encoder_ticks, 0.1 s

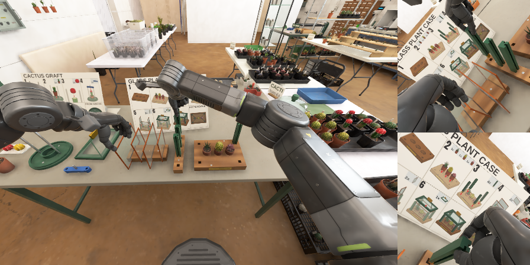R joints 93 -1 -76 68 50 -85 63, 595 91 195, 2 0 -100, 100 5 2, 3, tips 15 35 123, 16 63 125, 6 43 70, -10 40 62, -21 39 56. L joints 92 75 -72 127 79 -73 35, 419 263 202, 0 0 -100, -94 33 0, 48, tips 15 -15 124, 21 -78 126, 4 -78 126, -12 -78 122, -28 -81 109. Torso joints 263. Base. Head -1 40. Camera 110 2 537, 72 -1 -69, -1 -100 0
3111,2037,1183,2818,2618,1077,2761,3,15,35,123,16,63,125,6,43,70,-10,40,62,-21,39,56,3095,2897,1234,3495,2946,1219,2445,48,15,-15,124,21,-78,126,4,-78,126,-12,-78,122,-28,-81,109,263,0,0,2048,2040,2504

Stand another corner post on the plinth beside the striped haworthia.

3141,2051,1222,2812,2666,1092,2648,0,20,74,101,24,22,101,6,43,67,-10,40,59,-20,39,54,3094,2896,1233,3495,2946,1219,2445,48,15,-15,124,21,-77,126,4,-78,126,-12,-78,122,-28,-81,109,263,0,0,2048,2040,2504
